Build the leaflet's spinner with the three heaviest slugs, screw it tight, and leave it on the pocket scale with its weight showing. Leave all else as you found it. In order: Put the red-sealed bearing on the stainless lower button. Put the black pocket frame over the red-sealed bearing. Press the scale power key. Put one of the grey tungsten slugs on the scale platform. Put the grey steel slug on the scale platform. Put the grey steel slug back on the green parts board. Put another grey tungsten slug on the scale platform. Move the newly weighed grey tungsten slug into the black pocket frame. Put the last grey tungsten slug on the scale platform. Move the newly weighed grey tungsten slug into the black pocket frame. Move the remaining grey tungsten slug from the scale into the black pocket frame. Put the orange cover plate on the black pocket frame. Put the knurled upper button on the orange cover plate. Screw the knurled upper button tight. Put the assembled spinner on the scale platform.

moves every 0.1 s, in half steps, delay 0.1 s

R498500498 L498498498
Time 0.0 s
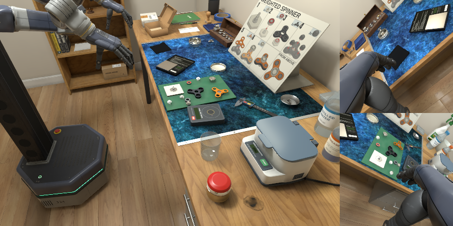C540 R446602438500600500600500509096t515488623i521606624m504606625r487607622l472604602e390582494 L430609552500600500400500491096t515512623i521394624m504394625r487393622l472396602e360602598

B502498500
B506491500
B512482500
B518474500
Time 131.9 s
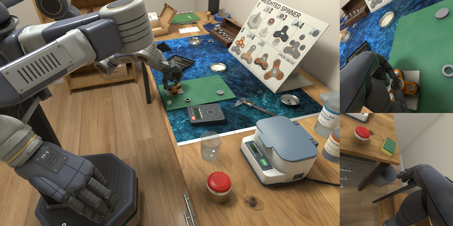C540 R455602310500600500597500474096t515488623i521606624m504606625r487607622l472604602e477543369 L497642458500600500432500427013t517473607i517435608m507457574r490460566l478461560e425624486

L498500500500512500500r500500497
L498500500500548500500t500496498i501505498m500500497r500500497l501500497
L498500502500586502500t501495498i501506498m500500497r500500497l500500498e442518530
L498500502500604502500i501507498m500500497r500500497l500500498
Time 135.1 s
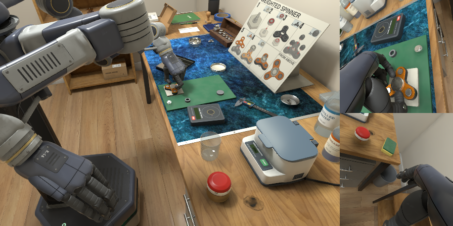C540 R455602310500600500597500474096t515488623i521606624m504606625r487607622l472604602e477543369 L498642458500600500422500563017t517475607i517431608m507456566r490457558l478459553e414624500

L496500499502406500500m500501507l501502505
L498500500502406502500m500500505r500500503
L498500500500406502500r500500502l501501503e515502480
L498502498502404500500m500500502r500500502l500500502
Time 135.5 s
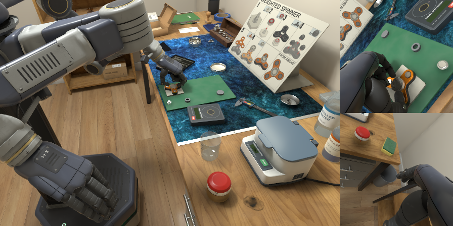C540 R455602310500600500597500474096t515488623i521606624m504606625r487607622l472604602e477543369 L498642458499600499400499496017t517475607i517431608m507456573r490459564l479461558e411627492

L498502498502404500500
L498500498502406500500r500501501
L498498498502412502500t500496500i500504500r500501501
L498498498502446502500t500495500i500505500
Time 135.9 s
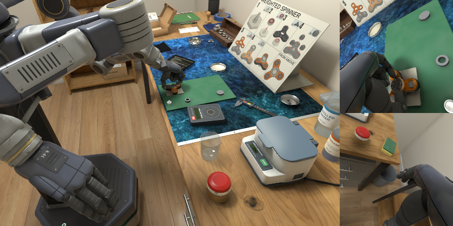C540 R455602310500600500597500474096t515488623i521606624m504606625r487607622l472604602e477543369 L498642458500600499427500432015t517475607i517432608m507457574r490460565l478461559e423624487

Li500505500
L496500503500502502500t500499500i500501500
Lt500499499i500502499m500500499
L498502502500504500500t500497498i501505498m500500497r500500497l500500498
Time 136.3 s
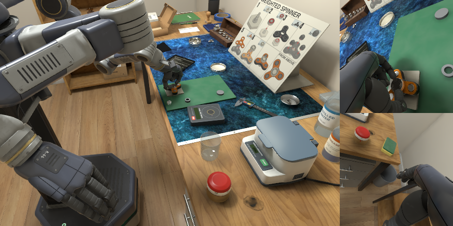C540 R455602310500600500597500474096t515488623i521606624m504606625r487607622l472604602e477543369 L497642458500600500431500427012t517472607i517434608m507456574r490460566l479461559e425624486

L498500500500512500500t500495497i501506497l501500497
L498500500500546500500t500495498m500500497r500500497e469510522
L498502502500582500500t500494498i501508497m500500497r500500497l501499498
L498502502500598500500m500500497r500500497l501499498
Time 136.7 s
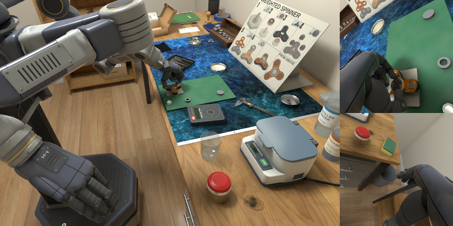C540 R455602310500600500597500474096t515488623i521606624m504606625r487607622l472604602e477543369 L498642458500600500411500454012t518472606i517434608m507456570r490460562l479460556e418626490

L498502500500602500500m500500497r500500497l500500498
L498502500500602500500m500500497r500500497l500500498e467502525
L498502500498602500500
L498502500498602500500m500500497r500499498l500499498
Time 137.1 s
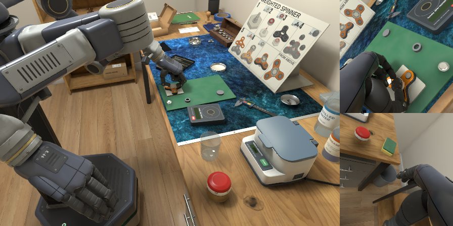C540 R455602310500600500597500474096t515488623i521606624m504606625r487607622l472604602e477543369 L498642458499600501404499529012t519472607i517434608m507456566r490460559l479460554e411626495

L498502498498602500500
L495502497498602500500
L496502501500602500500m500499498r499499499l500499499
L496504499500604502500
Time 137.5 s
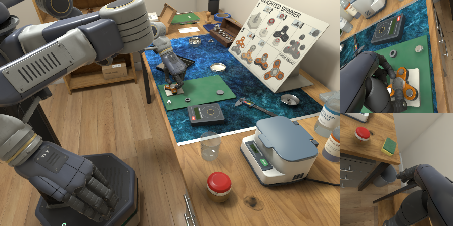C540 R455602310500600500597500474096t515488623i521606624m504606625r487607622l472604602e477543369 L498642458500600501451500587012t519472607i517434608m507456564r490459557l478459552e421619506

L496502499498596502500
L494502501498560502500r500499499l500500499
hold
L494502503500504500500
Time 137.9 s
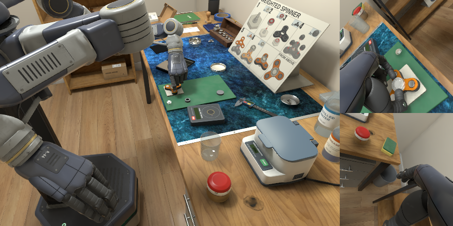C540 R455602310500600500597500474096t515488623i521606624m504606625r487607622l472604602e477543369 L499642458500600500494500600012t519472607i517435608m507455563r490458556l478458551e432612509

hold
Lt499496498i501506498r500499500
Lt499499499i500502499r500499500
Lt500501500i500499500r500501500
Lt500503500i500498500r500501500
Lt500504500i500497500
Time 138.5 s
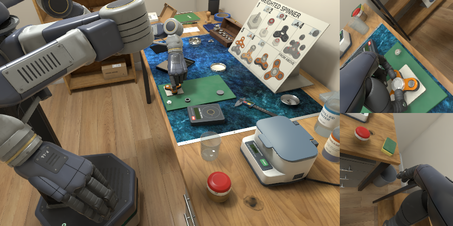C540 R455602310500600500597500474096t515488623i521606624m504606625r487607622l472604602e477543369 L498642458500600500495500600013t518473606i517434607m507455563r490458556l478458551e431612509

Li500497500
hold
hold
L498496498t499504500i499496500m500501504r500500503l501502502
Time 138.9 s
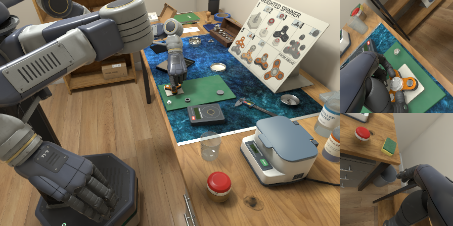C540 R455602310500600500597500474096t515488623i521606624m504606625r487607622l472604602e477543369 L498642458500600500495500600019t518476606i517430608m507455563r490458556l478458551e431612509

L498490498t498510502i498490502m500502507r500501504l501502505
L498484500m500502507r500503505l500501504
L498476502t498505501i499495501m500500506r500501506l500501503
L498472502m500499505l500500502
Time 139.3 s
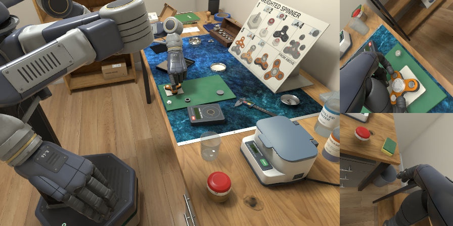C540 R455602310500600500597500474096t515488623i521606624m504606625r487607622l472604602e477543369 L498639458500600500495500600032t516486608i515421609m507457571r490461562l478461555e432611509

L498472500r500499503e514486510
L498476498r500500502l501500502
L498486500
Ll500500502
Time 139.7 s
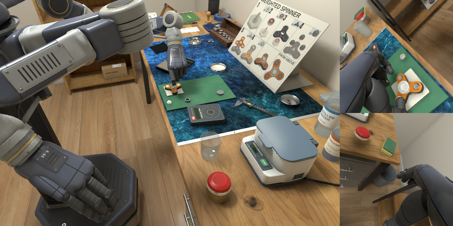C540 R455602310500600500597500474096t515488623i521606624m504606625r487607622l472604602e477543369 L498634458500600500495500600032t515486608i516421609m507456574r490460566l479461558e434609511

Ll500500502
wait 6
Lt500500501i500499501m499500501
Lt501504508i501493509m499499512
Lt503513514i502483515m498490532
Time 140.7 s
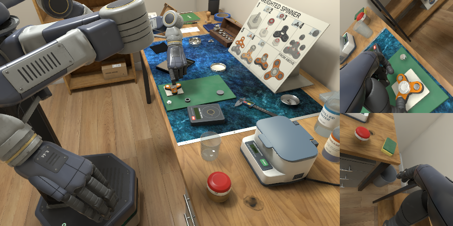C540 R455602310500600500597500474096t515488623i521606624m504606625r487607622l472604602e477543369 L498634458500600500495500600034t516487611i515418613m506457578r490460566l479461560e434609511

Lt499521513i505478512m499461546
Lt498520507i505486505m501441536
Lt499512501i506495501m502456516
Lt500505500i504497500m502475502
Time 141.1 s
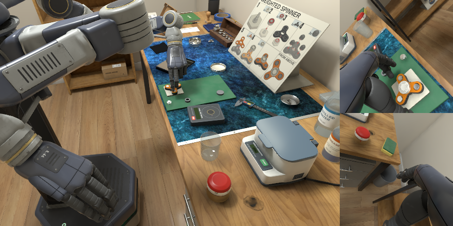C540 R455602310500600500597500474096t515488623i521606624m504606625r487607622l472604602e477543369 L498634458500600500495500600094t515510624i521397625m506404626r490460566l479461560e434609511

Lt500503499m500490499
Lm500494500
Lm500497500
hold
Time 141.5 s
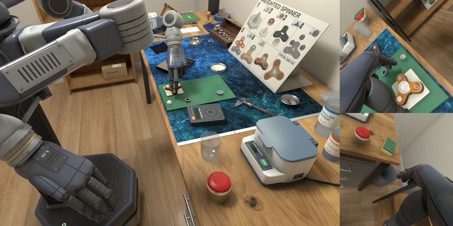C540 R455602310500600500597500474096t515488623i521606624m504606625r487607622l472604602e477543369 L498634458500600500495500600096t515512623i524396625m506394625r490460566l479461560e434609511

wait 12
L499502496500498500500t500490502i500504501m500504500
L499502494500494500500t500482502i500512501m500512500
L499502494500492500500m500512500
L499502494500492500500t500489500i500507499m500512500
L497504492500494500500t500496500i500507499m500512500
